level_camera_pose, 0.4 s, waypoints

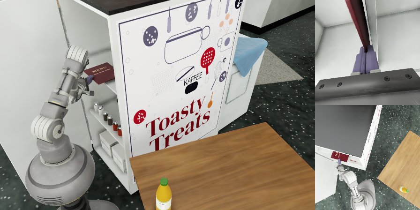R -435 895 1394, 36 0 93, 0 100 -1, 5. Camera 1125, 0 63 78, 100 0 0
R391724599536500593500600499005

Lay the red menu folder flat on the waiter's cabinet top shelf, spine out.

R391725599536500593500600500000
